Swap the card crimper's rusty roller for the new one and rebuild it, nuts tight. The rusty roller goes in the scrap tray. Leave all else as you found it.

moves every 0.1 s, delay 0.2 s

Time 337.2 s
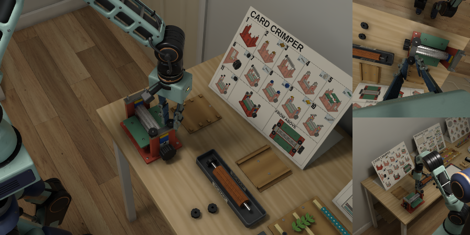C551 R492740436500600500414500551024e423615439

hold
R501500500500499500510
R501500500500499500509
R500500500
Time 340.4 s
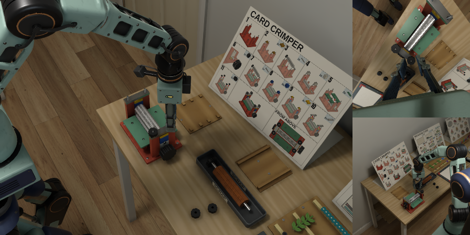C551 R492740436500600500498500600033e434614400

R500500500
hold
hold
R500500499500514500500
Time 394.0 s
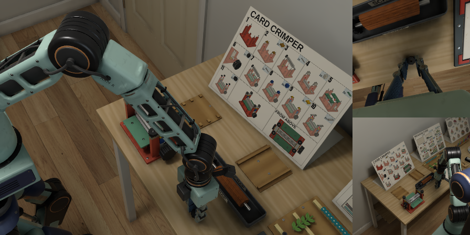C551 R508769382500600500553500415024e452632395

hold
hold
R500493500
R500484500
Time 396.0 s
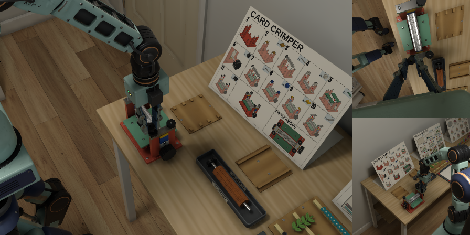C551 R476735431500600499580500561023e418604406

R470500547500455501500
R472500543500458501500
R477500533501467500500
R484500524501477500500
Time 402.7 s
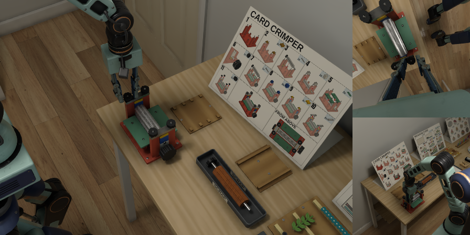C551 R460739461500600500413500450033e406605433

R501500500500441499500
R500500500499441500500
R500500500499442500500
R500500500499441500500
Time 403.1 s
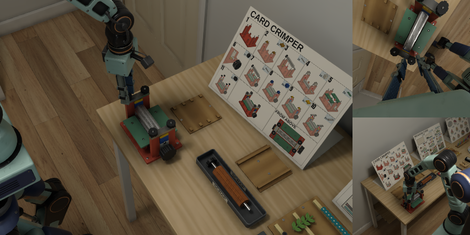C551 R460739461500600500484500401033e409605428

R500500499500441500500
R500500500500442500500
R500500500500441499500
R500500500500442499500
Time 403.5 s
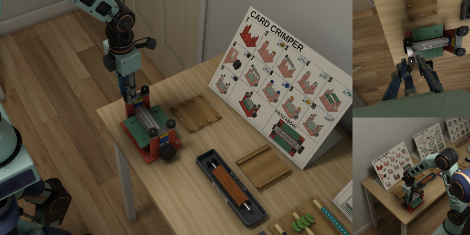C551 R460739461500600500568500427033e412605425

R500500499499441500500
R500500499499442500500
R500500500500443500500
R500500500500442500500
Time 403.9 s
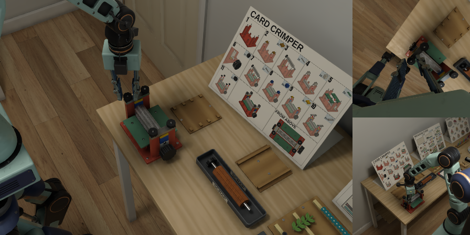C551 R460739460500600500600500508033e414605421

R500500500500441499500
R500500500500442499500
R500500500499440500500
R501500500499441500500
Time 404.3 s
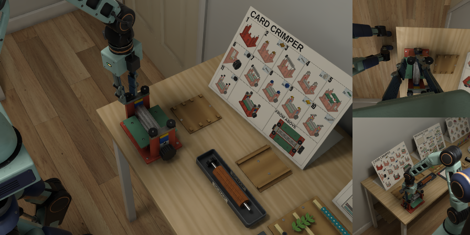C551 R460739461500600500557500582033e417605417

R500500500500443500500
R499500499500447500467
R500500500500467500500
R500500501500489500500
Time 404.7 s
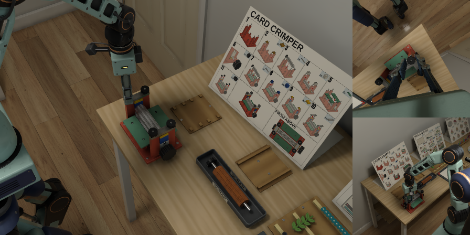C551 R460739461500600500472500596033e421606412

R501500500
hold
hold
R501500500500504500500
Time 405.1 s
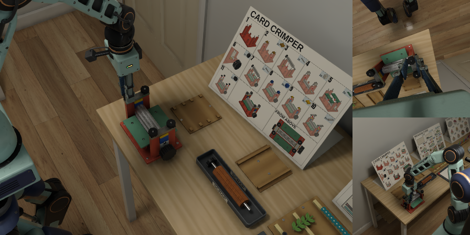C551 R460739461500600500453500588024e423607410

R501500500500525500500
R500500500500547500500
R501500500500557500500
R501500500501560500500
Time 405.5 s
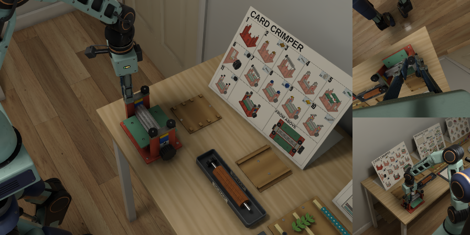C551 R460739461500600500477500597024e422607411

R501500500501558500500
R501500500501559500500
R500500500501558500500
R500500500501559500500
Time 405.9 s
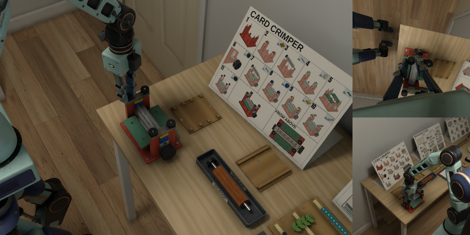C551 R460739460499600500562501579024e418606416

R500500500500558500500
R501500500500560500500
R501500500501559500500
R500500501500559500500
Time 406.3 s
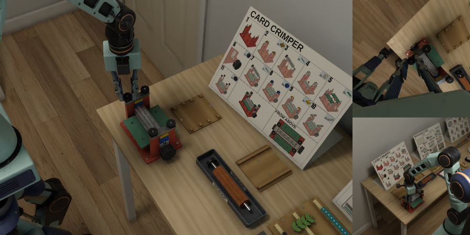C551 R460739460499600500600501501024e415605420

R500500501500559500500
R500500501500559500500
R501500501501559500500
R501500501501559500500
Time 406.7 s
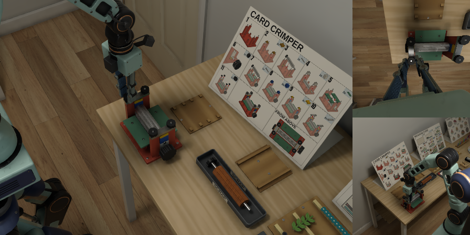C551 R460739460500600500563500422024e412605424

R501500501501559500500
R500500501501558500500
R500500501501559500500
R500500501501559500500
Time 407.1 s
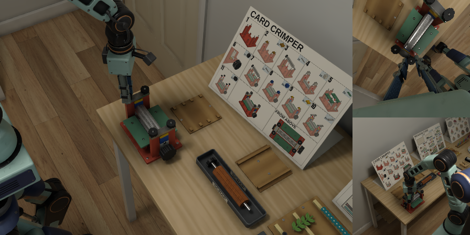C551 R460739460500600499478499402024e409605428

R500500501502558500500
R500500501502559500500
R500500501501559500500
R500500501500555500500
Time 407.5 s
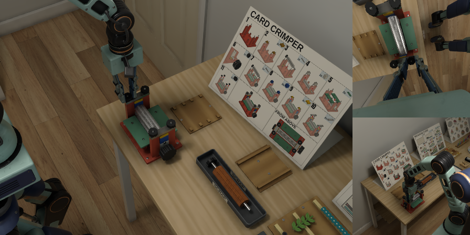C551 R460739460499600500410499456024e407605432

R500500501500533500500
R500500501500511499500
hold
R500500501500500500500
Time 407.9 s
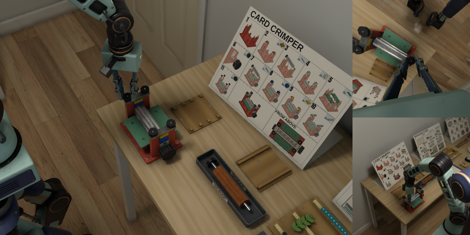C551 R460739460500600500402500518024e404606436

hold
hold
R500500501501499500510
R500500501501499500509
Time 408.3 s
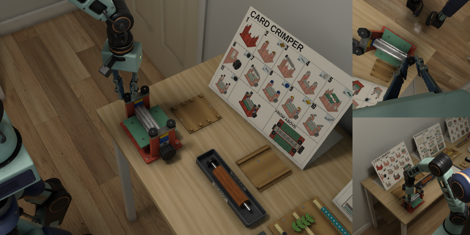C551 R460739460500600500402500519024e404606436

hold
hold
R500500499499496499500
R500500499499475499500
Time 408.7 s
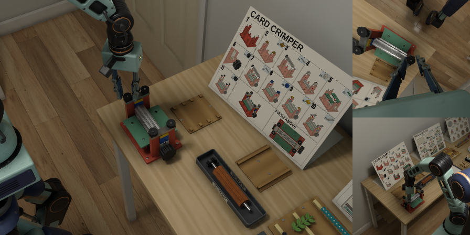C551 R460739461500600500402500519033e404606436

R500500500500452500500
R500500500500443500500
R500500500500442500500
R500500500500441499500
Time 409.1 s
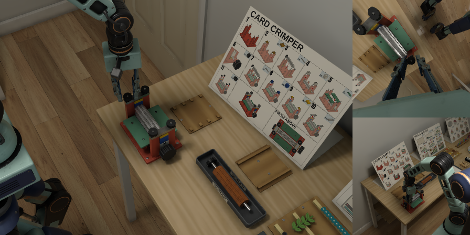C551 R460739460500600500404500471033e405605434

R500500500500442499500
R500500500499441500500
R500500500499440500500
R500500500500441500500
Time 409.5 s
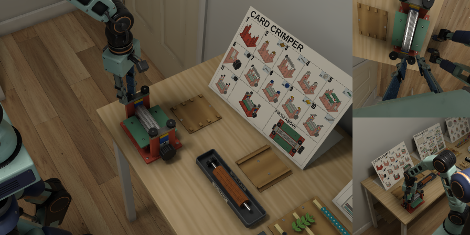C551 R460739461500600500462500407033e408605429

R500500499500442500500
R500500499499441499500
R500500500499442499500
R500500500500443500500
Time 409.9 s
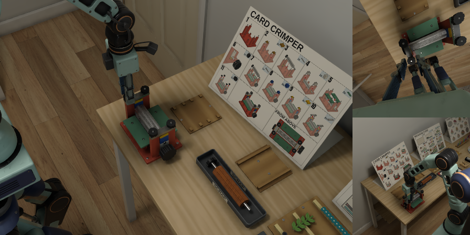C551 R460739460500600500550500414033e411605426

R501500500500443500500
R500500500499441500500
R500500500499440500500
R500500500500442500500
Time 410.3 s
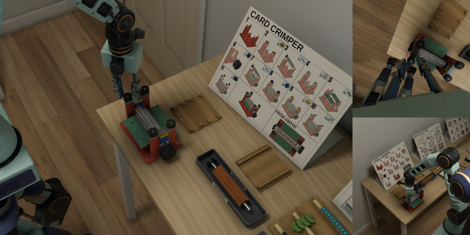C551 R460739460500600500599500484033e414605422

R500500500500442500500
R500500500500441499500
R500500500500442499500
R500500500499442500500
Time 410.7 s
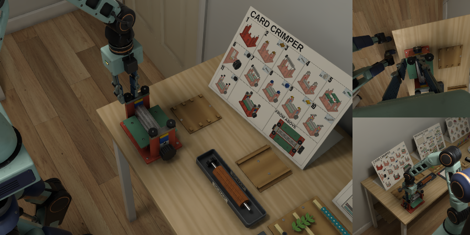C551 R460739461500600500573500568033e417605418

R500501500499441500500
R500501500500441500500
R500500499500447500467
R500500500500467500500
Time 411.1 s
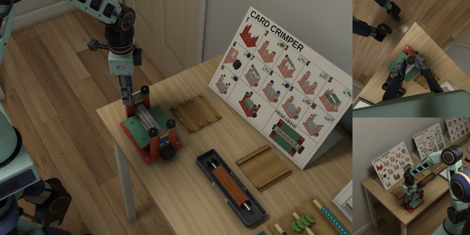C551 R460740461500600500492500600033e420606414

R500500501500489500500
hold
hold
hold
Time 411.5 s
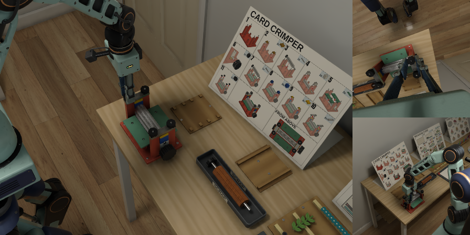C551 R460739461500600500453500588024e423607410

R500500500500504500500
R500500500500525500500
R500500500500547500500
R500500500500556500500
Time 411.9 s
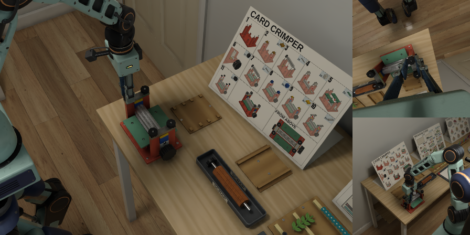C551 R460739461500600500461500592024e423607411

R500500500501559500500
R500500500501560500500
R500500500501558500500
R500500500501558500500
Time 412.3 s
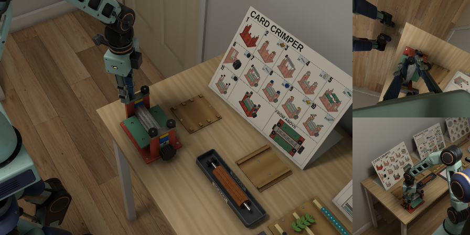C551 R460740460500600500544500590024e419606415

R500500500501559500500
R500500501501558500500
R500500501501558500500
R500500501501559500500
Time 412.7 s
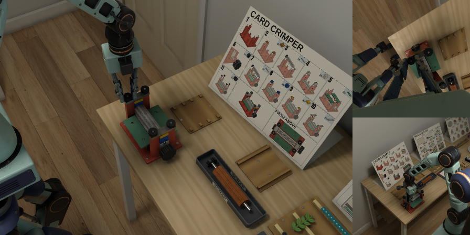C551 R460740460500600499597500523024e416605420

R500500501501558500500
R501500501501559500500
R501500501501557500500
R501500501501559500500
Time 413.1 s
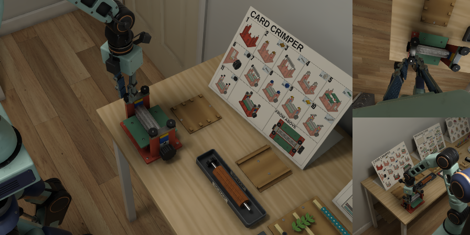C551 R460740460500600500578500437024e413605423

R501500501501559500500
R501500500501558500500
R501500500502558500500
R501500500502558500500
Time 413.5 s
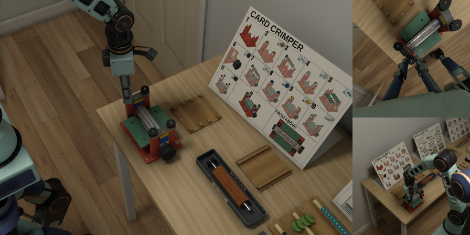C551 R460740460500600499499499400024e410605427

R501500500501559500500
R500500500501559500500
R500500500501558500500
R500500500501558500500
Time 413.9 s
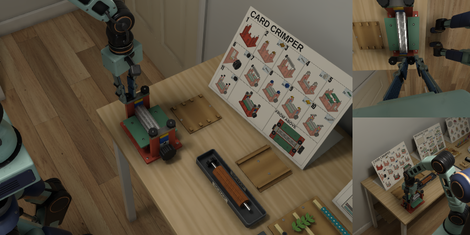C551 R460740460499600500422499438024e407605431

R500500500500554500500
R500500500500534500500
hold
R500500500500501500500
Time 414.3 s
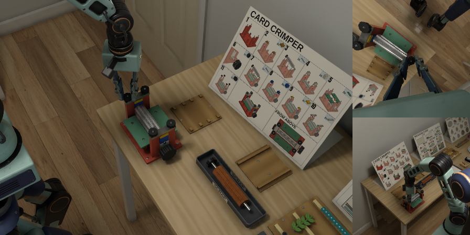C551 R460740460500600500401500515024e404606435

hold
R500500500500500500510
R500500500500500500509
hold
hold
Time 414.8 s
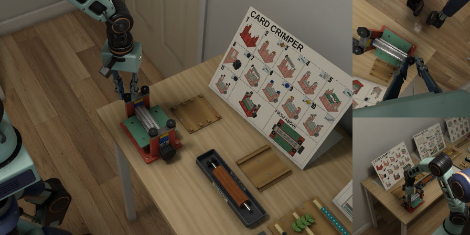C551 R460740460500600500402500519024e404606436

R500500500500496500500
R500500500500475500500
R500500500500453499500
R500500500500443499500
